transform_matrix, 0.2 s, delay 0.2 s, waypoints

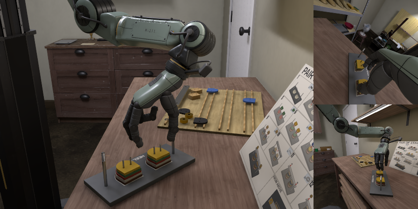R 534 -267 107, 6 -4 -100, -91 -42 -4, 61, tips 20 16 149, 31 96 150, 8 96 150, -13 49 79. Base. Camera 737 -925 452, -27 90 -35, 96 28 -2
matrix: 0.413 -0.909 0.060 0.534 -0.908 -0.416 -0.044 -0.267 0.065 -0.036 -0.997 0.107; gripper: 0.061; thumb: 0.020 0.016 0.149; index: 0.031 0.096 0.150; middle: 0.008 0.096 0.150; ring: -0.013 0.049 0.079
base: 0.000 0.000 0.000

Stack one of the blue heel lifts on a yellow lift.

matrix: 0.550 -0.833 0.060 0.555 -0.832 -0.553 -0.045 -0.250 0.071 -0.025 -0.997 0.112; middle: 0.009 0.097 0.150
base: 0.000 0.000 0.001
